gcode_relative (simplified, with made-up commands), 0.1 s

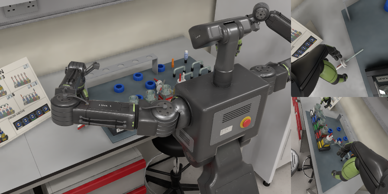R 313 -291 286, -1 3 -100, 68 73 2, 50, tips 15 14 124, 24 79 125, 7 79 125, -10 40 66, -21 39 59. L 489 343 98, -39 -15 -91, -87 -25 41, 52, tips 15 -13 124, 24 -80 125, 6 -81 125, -10 -40 66, -21 -39 59. Base. Camera -669 663 1038, 70 -38 -60, -49 -87 -2

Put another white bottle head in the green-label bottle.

T1 G91 G1 X-0.2 Y-0.6 Z-0.2 A0.0 B0.0 C0.0 S50.2
T2 G91 G1 X1.2 Y3.2 Z-15.9 A0.9 B-1.6 C0.9 S52.3
